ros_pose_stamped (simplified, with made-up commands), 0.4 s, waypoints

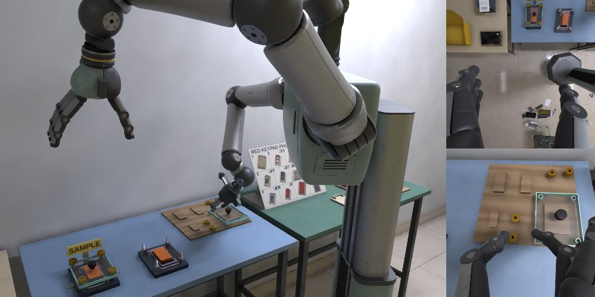R 328 -441 889, 40 -49 -78, -76 -65 1, 36, tips 0 -28 145, 23 102 129, 0 26 146, -23 98 133. L 590 256 1388, 20 -17 -97, -87 -49 -9, 126, tips 0 76 145, 23 -74 147, 0 -74 147, -23 -74 147. Base. Camera 337 1012 1588, -2 -96 -29, -100 1 1
right_pose: {position: {x: 0.3278, y: -0.4409, z: 0.8888}, orientation: {x: 0.856, y: -0.395, z: 0.302, w: 0.145}}
right_gripper: {position: 0.0357}
right_thumb: {thumb_x: 0.0000, thumb_y: -0.0276, thumb_z: 0.1447}
right_index: {index_x: 0.0230, index_y: 0.1024, index_z: 0.1292}
right_middle: {middle_x: 0.0000, middle_y: 0.0258, middle_z: 0.1463}
right_ring: {ring_x: -0.0230, ring_y: 0.0980, ring_z: 0.1332}
left_pose: {position: {x: 0.5905, y: 0.2565, z: 1.3878}, orientation: {x: 0.852, y: -0.507, z: 0.128, w: 0.021}}
left_gripper: {position: 0.1261}
left_thumb: {thumb_x: 0.0000, thumb_y: 0.0757, thumb_z: 0.1449}
left_index: {index_x: 0.0230, index_y: -0.0741, index_z: 0.1465}
left_middle: {middle_x: 0.0000, middle_y: -0.0741, middle_z: 0.1465}
left_ring: {ring_x: -0.0230, ring_y: -0.0741, ring_z: 0.1465}
base: {forward: 0.0000, left: 0.0000, turn_left: 0.000}

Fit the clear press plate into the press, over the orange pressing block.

right_pose: {position: {x: 0.3188, y: -0.4514, z: 0.8901}, orientation: {x: 0.856, y: -0.394, z: 0.302, w: 0.144}}
right_gripper: {position: 0.0363}
right_thumb: {thumb_x: 0.0000, thumb_y: -0.0281, thumb_z: 0.1448}
right_index: {index_x: 0.0230, index_y: 0.1023, index_z: 0.1295}
right_middle: {middle_x: 0.0000, middle_y: 0.0262, middle_z: 0.1463}
right_ring: {ring_x: -0.0230, ring_y: 0.1026, ring_z: 0.1287}
left_pose: {position: {x: 0.5907, y: 0.2569, z: 1.3873}, orientation: {x: 0.852, y: -0.506, z: 0.128, w: 0.022}}
base: {forward: -0.0003, left: 0.0000, turn_left: 0.000}
